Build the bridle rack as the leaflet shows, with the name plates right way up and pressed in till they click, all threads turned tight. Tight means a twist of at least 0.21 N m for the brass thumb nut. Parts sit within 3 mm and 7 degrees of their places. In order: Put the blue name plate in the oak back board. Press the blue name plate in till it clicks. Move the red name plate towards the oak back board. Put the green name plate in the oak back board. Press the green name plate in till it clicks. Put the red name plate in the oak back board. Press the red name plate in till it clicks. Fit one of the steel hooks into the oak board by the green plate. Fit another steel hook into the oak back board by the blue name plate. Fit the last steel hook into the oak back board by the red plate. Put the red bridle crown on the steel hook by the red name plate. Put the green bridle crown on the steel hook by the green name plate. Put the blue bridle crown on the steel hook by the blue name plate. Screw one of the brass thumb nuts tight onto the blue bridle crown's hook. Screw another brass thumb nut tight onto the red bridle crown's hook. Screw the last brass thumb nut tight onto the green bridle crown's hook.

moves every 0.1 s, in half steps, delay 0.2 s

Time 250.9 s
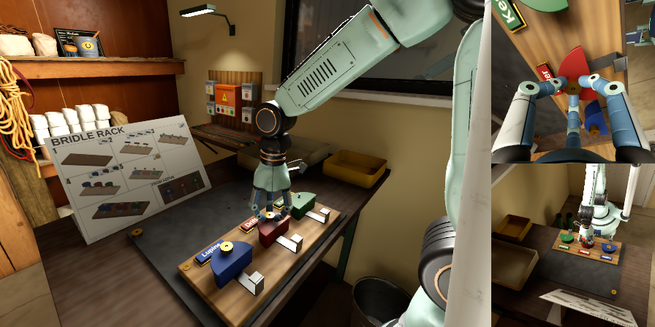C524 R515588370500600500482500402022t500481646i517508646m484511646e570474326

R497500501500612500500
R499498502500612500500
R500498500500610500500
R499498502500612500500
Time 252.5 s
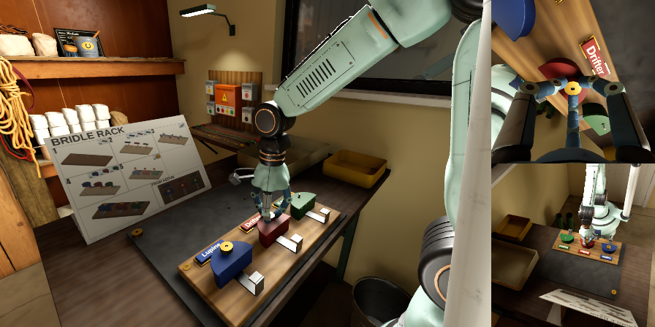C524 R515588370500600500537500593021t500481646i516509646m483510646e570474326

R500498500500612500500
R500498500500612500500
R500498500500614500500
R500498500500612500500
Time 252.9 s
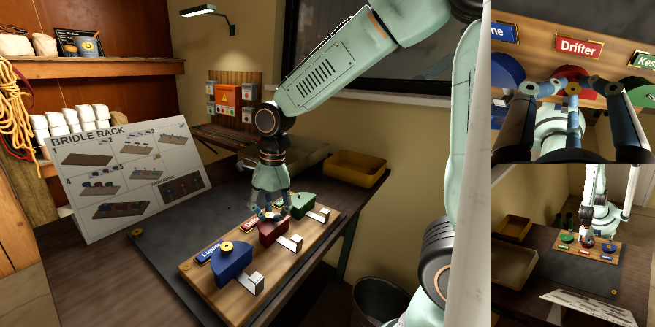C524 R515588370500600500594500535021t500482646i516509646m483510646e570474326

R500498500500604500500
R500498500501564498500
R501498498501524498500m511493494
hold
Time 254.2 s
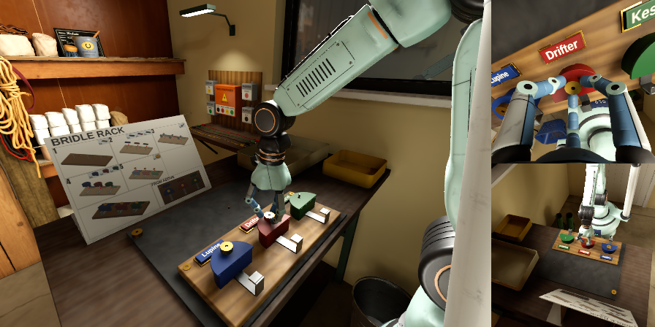C524 R515588370500600500600500501028t500478646i519511646m480511646e570474326

R500500500500388500500t500498500
R500500500500388500500m499500500
R500500500498388499500t500498501
R500500500498388499500
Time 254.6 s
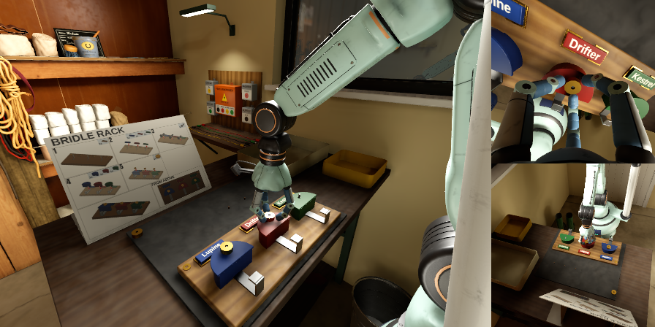C524 R515588370500600501567499574031t500477646i521512647m479512647e570474326

R500500500500388500500
R500500500500388500500
R500500500500388500500
R500500500498388499500
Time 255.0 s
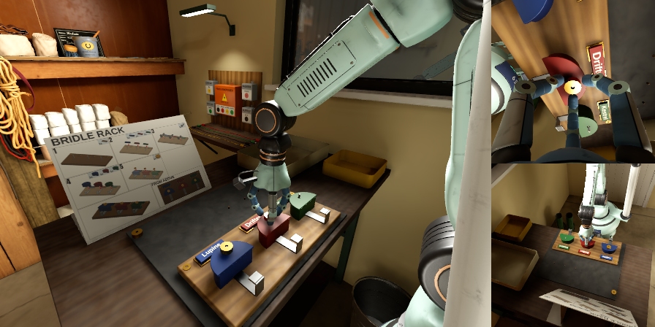C524 R515588370500600501490499599033t500475647i521512647m478512647e570474326

R500500500498388499500
R500500500500388500500
R500500500500388500500
R500500500500388500500
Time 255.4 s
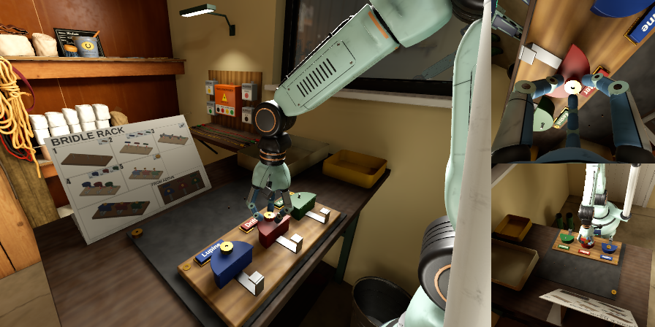C524 R515588370500600500419500559033t500475647i521512647m478512647e570474326

R500500500500388500500
R502500501500388500500
R502500501500388500500
R500500500500388500500
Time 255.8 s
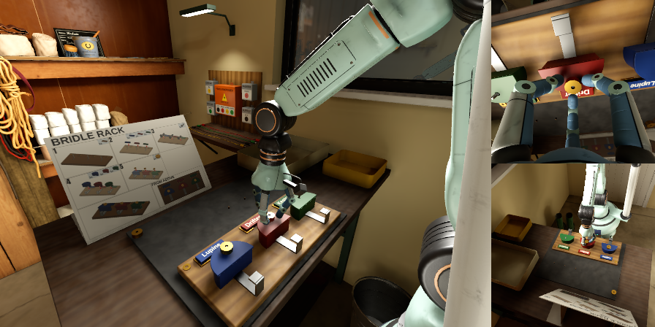C524 R515588370500600500402500479033t500475647i521512647m478512647e570474326

R499500502500390500500
R499500502500388500500
R500500500500388500500
R498500499500388500500
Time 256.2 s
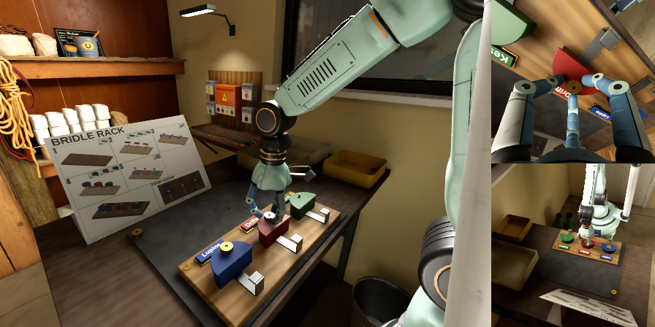C524 R515588370500600500449500414033t500475647i521512647m478512647e570474326

R498500499500388500500
R500500500500388500500
R500500500500394500500
R500500500500434500500
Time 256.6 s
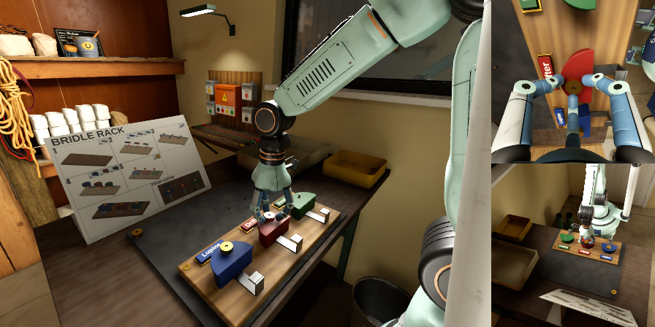C524 R515588370500600500530500405033t500475647i521512647m478512647e570474326

R500500500500476500500
hold
hold
R500500500502502501500t500506500i496498500m504498500
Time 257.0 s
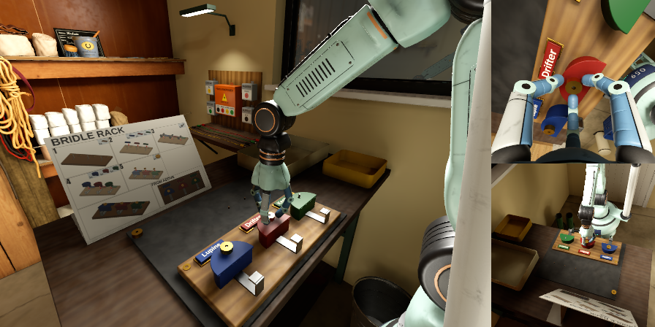C524 R515588370500600500565500424033t500475647i521512647m478512647e570474326

R500500500500504500500
R500500500500504500500t500506500i496498500m504498500
R500500500500512500500t500506500i496497500m505498500
R500500500500550500500t500501499i499499499m501499499
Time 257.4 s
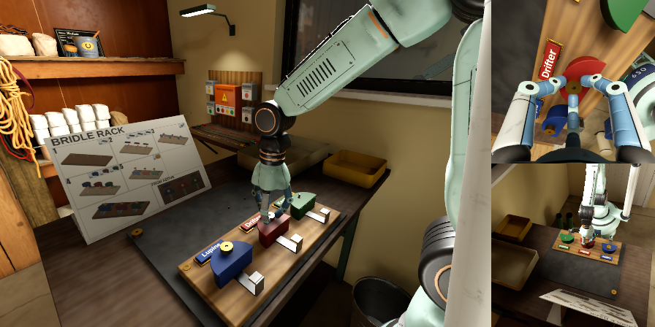C524 R515588370500600500564500423026t500480647i518511647m481511647e570474326

R500500500500592500500t500506497i492495496m508495496
R502500501500610500500t500512494i484492492m514491492
R503500499500614500500t500516492i480490489m518489490
R501500498500614500500
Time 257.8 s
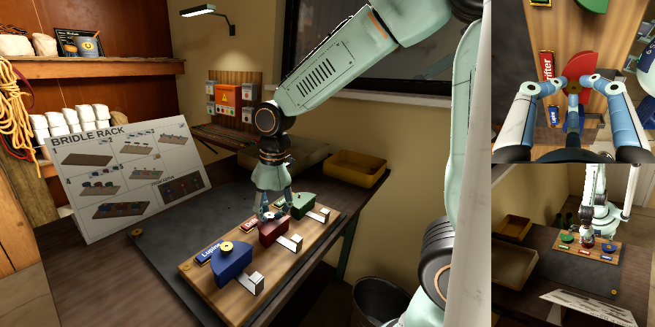C524 R515588370500600500523500403022t500482647i518509646m483510646e570474326

R500500500500614500500
R500498500500614500500t500514493m517491491
R501498498500614500500
R498498499500614500500
